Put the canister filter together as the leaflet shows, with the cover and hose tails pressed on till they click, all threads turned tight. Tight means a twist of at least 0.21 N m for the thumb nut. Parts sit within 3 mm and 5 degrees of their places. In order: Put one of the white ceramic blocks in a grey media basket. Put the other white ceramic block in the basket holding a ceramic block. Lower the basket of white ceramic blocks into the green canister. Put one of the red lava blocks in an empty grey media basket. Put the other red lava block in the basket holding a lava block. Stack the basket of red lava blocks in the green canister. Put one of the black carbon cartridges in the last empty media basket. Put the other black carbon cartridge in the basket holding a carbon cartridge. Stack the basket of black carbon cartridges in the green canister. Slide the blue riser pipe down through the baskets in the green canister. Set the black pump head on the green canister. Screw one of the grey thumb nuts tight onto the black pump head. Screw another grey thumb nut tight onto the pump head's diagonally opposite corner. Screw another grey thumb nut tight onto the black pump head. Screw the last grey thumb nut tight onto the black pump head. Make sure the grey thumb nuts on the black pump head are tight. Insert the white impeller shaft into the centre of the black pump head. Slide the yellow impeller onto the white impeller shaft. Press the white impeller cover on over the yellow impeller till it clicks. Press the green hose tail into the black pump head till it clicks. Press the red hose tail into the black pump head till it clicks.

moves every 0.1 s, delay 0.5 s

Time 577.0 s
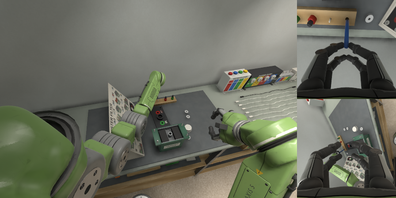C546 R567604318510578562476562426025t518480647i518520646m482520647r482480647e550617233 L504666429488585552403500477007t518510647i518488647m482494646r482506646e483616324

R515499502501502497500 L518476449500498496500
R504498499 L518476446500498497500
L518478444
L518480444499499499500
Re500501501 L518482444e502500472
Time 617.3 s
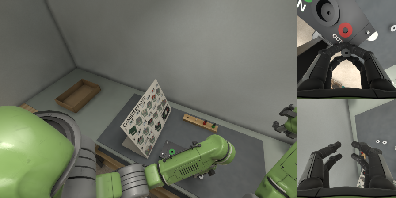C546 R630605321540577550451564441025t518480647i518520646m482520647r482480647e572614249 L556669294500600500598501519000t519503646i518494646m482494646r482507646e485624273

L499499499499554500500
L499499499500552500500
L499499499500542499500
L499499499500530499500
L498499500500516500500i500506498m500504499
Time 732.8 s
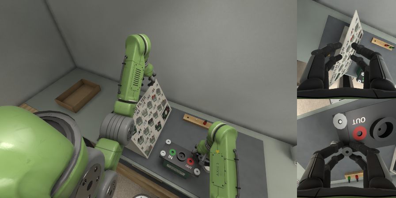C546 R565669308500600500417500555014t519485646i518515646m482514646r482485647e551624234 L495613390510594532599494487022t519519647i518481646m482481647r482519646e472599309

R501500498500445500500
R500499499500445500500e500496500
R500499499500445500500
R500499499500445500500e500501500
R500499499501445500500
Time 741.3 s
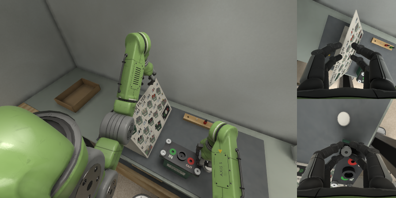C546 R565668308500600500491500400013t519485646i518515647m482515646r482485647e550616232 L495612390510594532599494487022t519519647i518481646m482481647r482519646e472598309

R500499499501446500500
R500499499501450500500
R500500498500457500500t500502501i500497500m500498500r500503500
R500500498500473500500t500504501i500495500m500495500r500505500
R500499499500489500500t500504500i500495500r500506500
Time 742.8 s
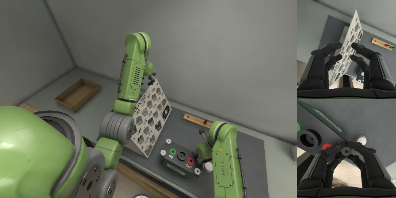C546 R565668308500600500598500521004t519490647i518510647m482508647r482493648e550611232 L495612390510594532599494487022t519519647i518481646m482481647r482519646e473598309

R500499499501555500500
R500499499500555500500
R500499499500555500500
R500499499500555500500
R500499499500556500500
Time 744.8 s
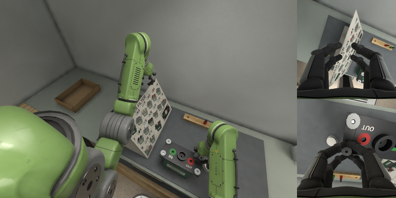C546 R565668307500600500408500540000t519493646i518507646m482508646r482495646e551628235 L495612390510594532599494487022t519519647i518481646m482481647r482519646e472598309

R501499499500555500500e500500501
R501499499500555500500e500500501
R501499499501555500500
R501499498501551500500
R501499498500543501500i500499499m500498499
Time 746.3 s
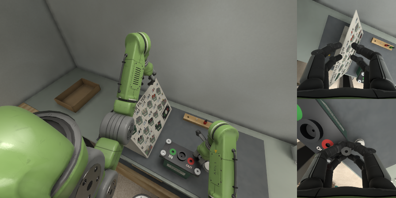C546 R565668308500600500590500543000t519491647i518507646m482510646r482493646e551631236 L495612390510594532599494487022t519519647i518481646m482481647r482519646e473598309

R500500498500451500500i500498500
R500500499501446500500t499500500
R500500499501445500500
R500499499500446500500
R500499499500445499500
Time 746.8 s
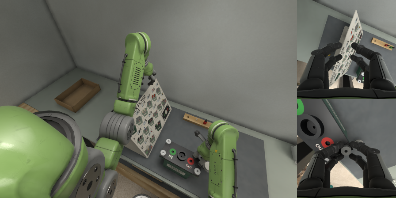C546 R565668308500600500582500557015t519485647i518517647m482514646r482485646e551630236 L495612390510594532599494487022t519519647i518481646m482481647r482519646e472598309

R500500499500445499500
R499500499500445500500
R499499498500445500500
R500499499500445500500
R500500499500445500500
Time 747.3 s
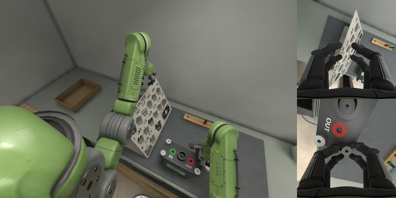C546 R565668308500600500499500600013t518485647i518515647m482515646r482485646e551626234 L495612390510594532599494487022t519519647i518481646m482481647r482519646e472598309

R500499499500445499500
R500499499500445499500
R500499499500444500500
R500500498500445500500
R500500499500445500500e500497500
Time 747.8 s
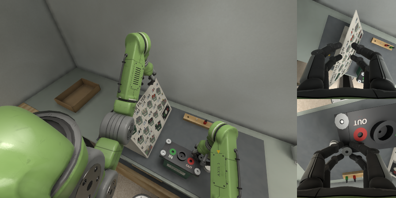C546 R565668308500600500414500551013t518485647i518515647m482515646r482485646e551622233 L495612390510594532599494487022t519519647i518481646m482481647r482519646e472598309

R500499499500445500500e500500501
R500499499500445500500e500501501
R500499499500445500500e500501500
R500500499500445500500
R500500499501445500500e500501500 Le500499501
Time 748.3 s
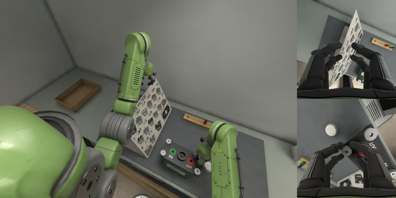C546 R565668308500600500413500451013t518485647i518515647m482515646r482485646e550617232 L495612390510594532599494487022t519519647i518481646m482481647r482519646e472598309

R500500498501444500500
R500499498500444499500
R500498499500445499500
R500499499500445500500
R500499499500445500500
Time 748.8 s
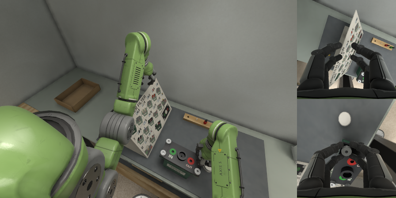C546 R565667308500600500497500400013t518485647i518515647m482515646r482485646e550616233 L495612390510594532599494487022t519519647i518481646m482481647r482519646e472597309

R500500499500447500500
R500500499500451500500
R500499499500462500500t500505500i500496500m500496500r500504500
R500499499500479500500i500495500
R500500499500493500500t500506500i500495500m500496500r500504500
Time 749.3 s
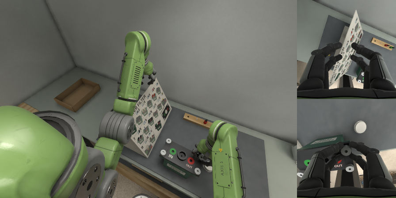C546 R565667308500600500585500447013t518485647i518515647m482515646r482485646e550613232 L495611390510594532599494487022t519519647i518481646m482481647r482519646e472597309

Rt500501500i500495500m500496500r500504500
Ri500495500m500496500r500504500
R500499498501500500500t500499499i500500499m500496500r500504500
Ri500500499m500495500r500499500e501522503
R500500499t500504499i500495498m500498499r500503499
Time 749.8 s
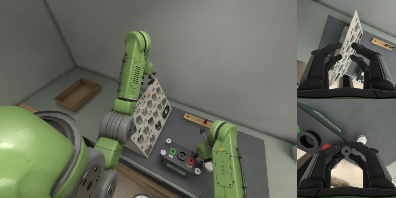C546 R565667308500600500598500520008t518488647i518512647m482512646r482488646e550611232 L495611390510594532599494487022t519519647i518481646m482481647r482519646e472597309

R500500499500507500500t500506498i500491497m500496497r500505497
R500499499500523500500i500492498m500498498
R500499499500539500500i500494498r500504498
R500499499500549500500m500497499
R500499498500553501500i500496498m500496499r500504499
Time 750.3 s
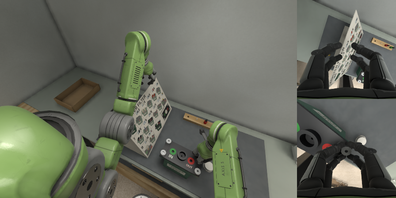C546 R565667307500600501598500521006t518488647i518510647m482508647r482491647e550611231 L495611390510594532599494487022t519519647i518481646m482481647r482519646e472597309

R500499498500555501500t500503499i500495498
R500499499500556500500t500504499m500495498r500504499
R500500499500556500500
R500499499500555500500r500504498
R500499499500555500500i500495498r500505498
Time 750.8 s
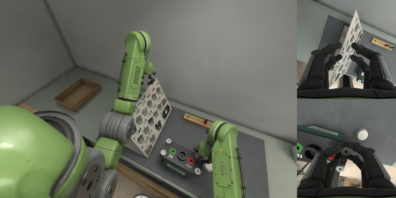C546 R565667308500600500595500470000t518492646i518506646m482507646r482493645e550614232 L495611390510594532599494487022t519519647i518481646m482481647r482519646e472597309

R500499499500556500500m500495498
R500499499500555500500t500503499
R501499499500555500500
R501499499500556500500
R501499499500555500500t500503499i500496498m500495498
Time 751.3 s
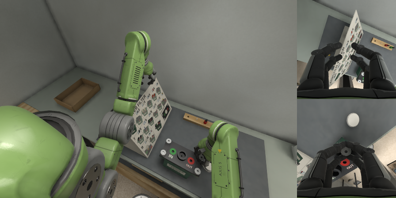C546 R565667308500600500523500403000t519493646i518504645m482507646r482494646e551619233 L495611390510594532599494487022t519519647i518481646m482481647r482519646e473597309

R501499499500555500500
R501499498500556500500e501503503
R501499498500556500500i500495498m500494498e500498501
R501499498500555500500e500498501
R501499498500555501500e500500502
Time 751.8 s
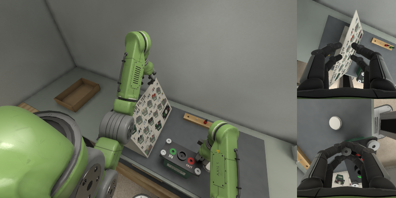C546 R565667307500600500428500431000t519494646i518504645m482506646r482495645e551625234 L495611390510594532599494487022t519519647i518481646m482481647r482519646e473597309

R501499498501556501500r500504499e500500502
R501499498500555500500e500499501
R500499498500555500500e500499502
R500499498500555500500e500500501
R501499498500556500500e500500501
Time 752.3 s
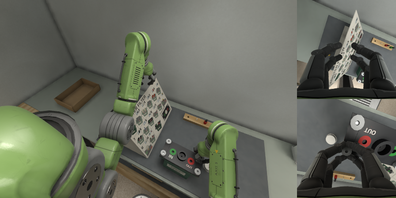C546 R565667307501600500404501527000t519494646i518504646m482506646r482496645e551627235 L495612390510594532599494487022t519519647i518481646m482481647r482519646e473597308

R501499498500556500500e500499501
R501499498501555500500
R501499498501555500500e501506502
R501499498500554501500
R501499498500549501500
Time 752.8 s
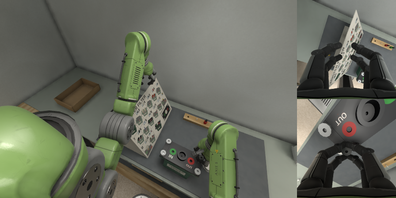C546 R565667307500600500474500597000t519494646i518504646m482506646r482496645e551627235 L495611390510594532599494487022t519519647i518481646m482481647r482519646e472597309

R500499498500538500500
R500499498500520500500
hold
hold
Rt499504499i500495498 L504505487499494499500t500499500m500502500r500499500
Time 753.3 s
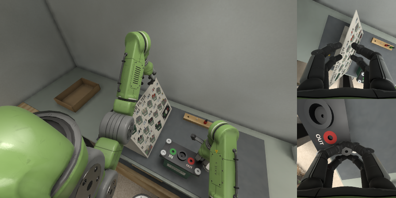C546 R565667307500600500570500572000t519494646i518504646m482506646r482496646e551629235 L495611390510594532599494487022t519519647i518481646m482481647r482519646e473597309

R500497499t499501499i500498499m500498499r500500499 L510513475497488497500t500495500i500504500m500505500r500496500
R500490498t500494500i500507500m500505500r500493500 L516521463495481495500
R500482499t500497501i500505501m500503501r500496501 L520527456493476494500t500495500m500505500r500496500
R500474501501495501500t500493501i500510501m500509501r500491501 L523530453492473494500t500495500i500504500m500505500r500496500
R501474504500488503500t500489501i500513501m500512501r500487501 L524532452492472495500t500495500i500504500m500505500r500496500
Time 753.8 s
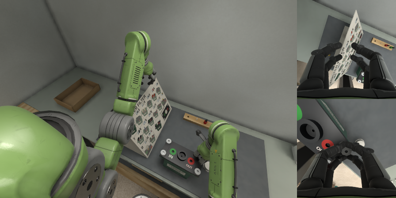C546 R565667307500600500590500543000t519494646i518503646m482505646r482496646e551631236 L495611390510594532599494487022t519519647i518481646m482481647r482519646e472597308

R503481509501476504500t500486500i500515500m500515500r500485500 L524533452492474496500t500495500i500504500m500505500r500496500
R504489512502466505500 L524533453492476496500t500495500i500504500m500505500r500496500
R505493511503462504500m500506500e504494508 L523533453492478497500t500495500i500504500m500505500r500496500e497512475
R505495508504462503500 L523532452491480498500i500504500m500505500r500496500e495507476
R504497505505461502500e502497504 L523531450491482499500i500504500r500496500e495507479
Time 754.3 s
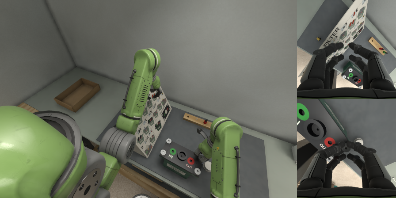C546 R565660308499600501589500546004t519489647i518509646m482510647r482490646e551626237 L504623371507596527596486524011t519512647i518485646m482487647r482514646e474606296

R503498503506461501500e502501502 L522531451492483500500i500505500r500495500e496508483
R502500501506461500500 L522531452492483500500i500501500r500499500e496507485
R502500500505462498500e501500499 L521529456492483500500t500495498i500505498m500507497r500494498e497505489
R501501500505462497500e500502500 L516524465493486500500i500505497r500494497e498503493
R499502499505461498500e500503500 L511517476495491500500e499502496
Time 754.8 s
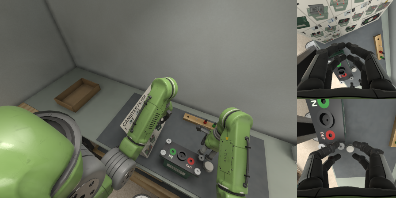C546 R567655313491600501547503588032t519476647i518524646m482524647r482476646e554619242 L516642345503599515575487565000t519505647i518491646m482494647r482509646e472616281

R498502499504461497500 L506508488497495499500
R497502498504461497500 L502502495
R496502497504461497500 Lr500495498
R495503496503461496500 Li500505498
R495503497502461496500 Lt500497498m500506497
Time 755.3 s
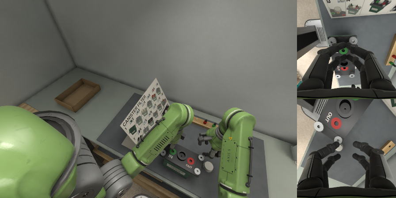C546 R568655315490599504477494597033t519475647i518524646m482524647r482476646e554619243 L527657321500600503552498585000t519504647i518492647m482495647r482507647e470619274

R495503498501462497500 Lr500496498
R494504498501462497500
R494504497501461496500 Lm500505497
R494503497500461496500
R493504497499462497500e497499500 Li500504498
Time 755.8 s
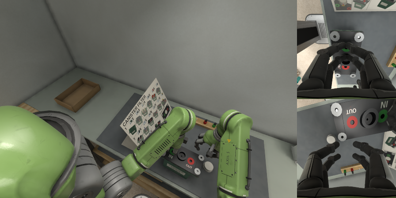C546 R567656314492600505417491555033t519475647i518524646m482524647r482476646e553618240 L529660318500600500548500588000t519504647i518492646m482495647r482507647e470620273

R494503498499466497500e498502500 Lr500496498
R496502498500473497500e498500499
R497501499500484498500 Lt500497499
hold
Lm500504498
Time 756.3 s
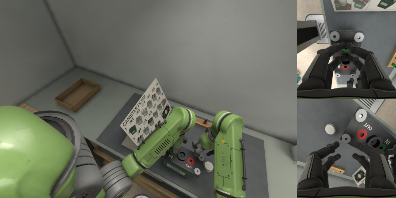C546 R564659313497600502401497486033t519475647i518524646m482524647r482476646e552615239 L529660318500600500548500587000t519504646i518492646m482495646r482508647e470620273

hold
R500500499500501500500 L499501499
R500505498500503500500 L499507499t500498498
R500510498500506500500 L500513499500500501500
R500512498500507500500 L500516499
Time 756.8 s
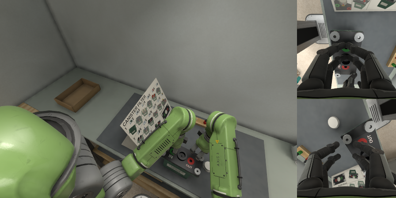C546 R562660313500600500415500448033t519475647i518524646m482524647r482476646e551615239 L529659318500600500548500587000t519504646i518492646m482495646r482508646e470620273

R500512499500507501500 L499517498r500497498
R500511499500506500500 L499513499t500497499
R500509498500505500500 L499510499
R499506498501503500500 L499508499
R500502499 L499510498t500493497i500510496m500511495r500489496
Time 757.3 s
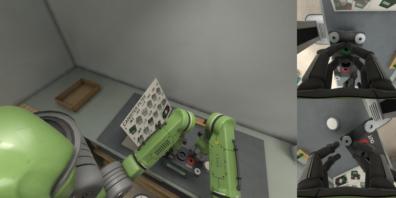C546 R563663312500600500412500453033t519475647i518524646m482524647r482476646e551616238 L529663318499600500548500587000t519505646i518492646m482495646r482508646e470621273

Lt500482491i500525486m500526485r500474486
L498510499t500473482i500537473m500537472r500463473
L498510499t499473482i500538473m500538472r500462473
hold
hold
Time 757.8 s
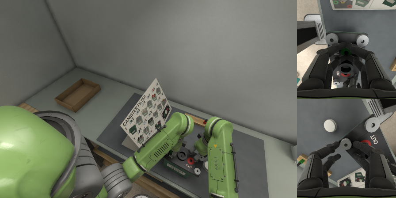C546 R563668312500600500408500461033t519475647i518524646m482524647r482476646e551620238 L529668318500600500548500587000t519504646i518492646m482495646r482508645e470625273

Lt500474483
hold
R500500501
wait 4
R499499501499500500500t500504500i500498500m500497500r500502500
Rt500506500i500496500m500495500r500505500
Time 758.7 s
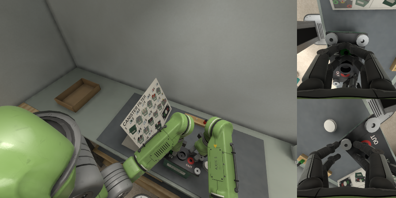C546 R563668313500600500408500461033t519475647i518524646m482524647r482476646e551620238 L530668319500600500548500588000t519502645i518493645m482497645r482506645e470625274

Rt500506500i500496500m500495500
Rt500501499i500496500m500494499r500504500
R500500500t500500499i500496500m500495500r500505500
Ri500496500m500495500
Ri500501500m500496500r500504500
Ri500501500m500495500r500505500
Rm500495500
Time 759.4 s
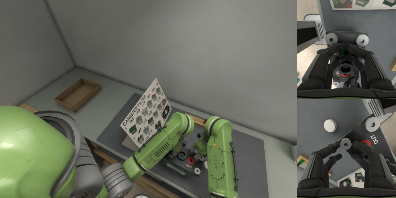C546 R563668313500600500408500461025t519479647i518521646m482519647r482480646e551620239 L530668319500600500548500587000t519502645i518493645m482497645r482506645e470625274

Rm500495500r500505500
Rm500495500r500505500
Rm500495500r500505500
Rm500495500r500505500
Rr500505500
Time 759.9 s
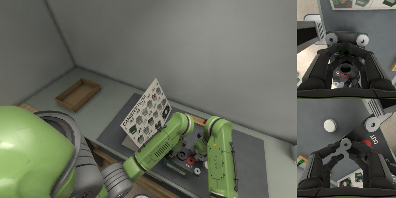C546 R563668313500600500408500461026t519478647i518520647m482513647r482486646e551620239 L530668319500600500548500587000t519502645i518493645m482497645r482506645e470625274

Rt500506498i500492497m500492496r500507496
Rt500517493i500475490m500477486r500522487
Rt500527487i500463479m500465474r500534475
Rt500529485i500460476m500463471r500537472
R500499500500501500500i500461477m500463472r500537473
R501499500500508500500r500536474
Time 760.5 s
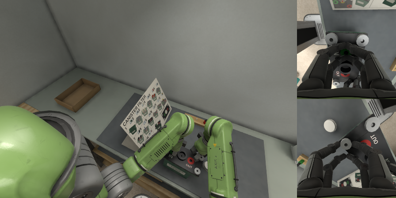C546 R563668313500600500408500461026t519478647i518520647m482506647r482493647e551620239 L530668319500600500548500587000t519502645i518493645m482497645r482506645e470625274

R502499501500516500500
R503499501500519500500
R503499501500518500500
R501499500500512500500
R500499500
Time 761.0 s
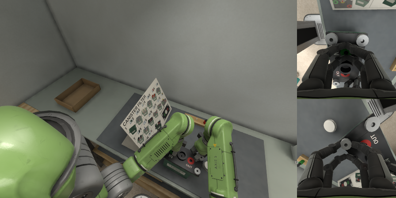C546 R563668313500600500407500463019t519481645i518517645m482504645r482494645e551620239 L530668318500600500548500587000t519502645i518493645m482497645r482506645e470625274

hold
hold
R501499500500508500500
R502499500500517500500
R503499500499520500500
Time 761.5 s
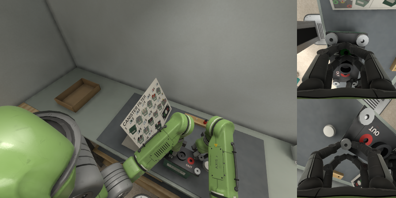C546 R564668313500600500401500490019t518481645i518517645m482504645r482494645e551622239 L530668319500600500548500587000t519502645i518493645m482497645r482506645e470625274

R503499500499519500500
R501499500500512500500
R500499500
hold
hold
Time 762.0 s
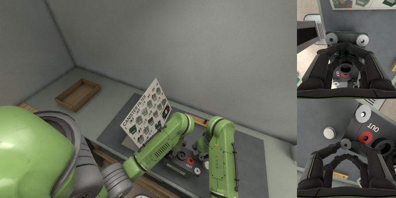C546 R565668313500600500400500505019t518481645i518517645m482504645r482494645e551622239 L530668319500600500548500587000t519502645i518493645m482497645r482506645e470625274

R501499500499509500500
R502499500499516500500
R502499499500519500500
R502499499500518499500
R501500499500511500500
R500500500500504500500
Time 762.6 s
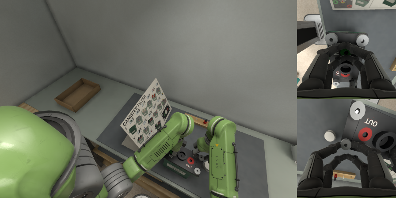C546 R565668313499600500402499518019t518481645i518517645m482504645r482494645e552623240 L530668319500600500548500587000t519502645i518493645m482497645r482506645e470625274

hold
hold
R501499499500508500500
R501499499500514500500
R501500499499511500500i499462477
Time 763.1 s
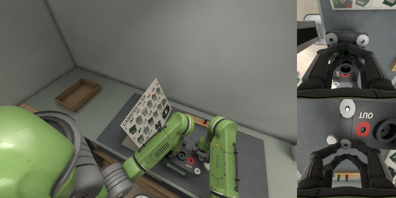C546 R567668313500600500410500544019t518481645i518517645m482504645r482494645e552625240 L530668319500600500548500587000t519502645i518493645m482497645r482506645e470625274

Rt501528486i499462477
Ri498462477
Ri498462477
Ri498462477
R500499500500505500500i498462477
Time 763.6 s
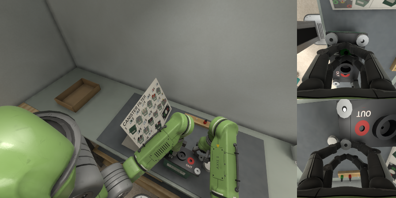C546 R567668312500600500415500553019t517481645i518517645m482504645r482494645e552625240 L530668319500600500548500587000t519502645i518493645m482497645r482506645e470625274

R501499500500509500500i498462477
R501500499500511500500i498462477
R501500499500511500500i498462477
R501499500500507500500i498462477
R500499500i497462477
R500500500500502500500i497462477
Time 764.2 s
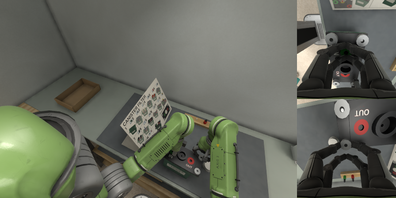C546 R567668312500600499418500557019t517481645i518517645m482504645r482494645e552625240 L530668319500600500549500587000t519502645i518493645m482497645r482506645e470625274

Ri497462477
Rt502521491i497470485m500471481r500529482
Rt501507498i499489496m500489495r500511495
Rt500499500i500500501m500501500r500499500
Rt500499500i500501500
R500500500t500499500i500501500m500501500r500499500
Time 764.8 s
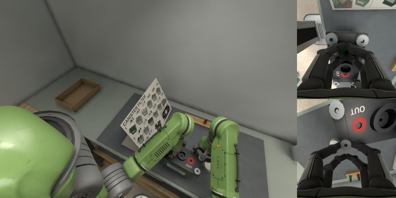C546 R568668312499600500425500567019t517481645i518517645m482504645r482494645e552626240 L530668319500600500549500587000t519502645i518493645m482497645r482506645e470625274

Rt500498499i500501499m500501499r500499499
Rt500494500i500505500m500507500r500493500
Rt501492501i500507500m500513501r500486501
Rt501495501m500516501r500486501
Rt501500501i500501501r500490501
R499499500t501503500i500499500m500507500
R499493500t501504500
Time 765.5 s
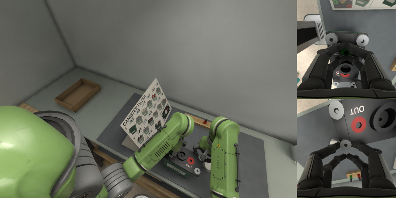C546 R568668312499600499426500567026t517478646i518520646m482507646r482492646e552626240 L530668319500600500548500587000t519502645i518493645m482497645r482506645e470625274

R500486500i500499500
R499483499500496500500r500499500
R496485497500491500500
R493491494500484500500
R491497491500477500500
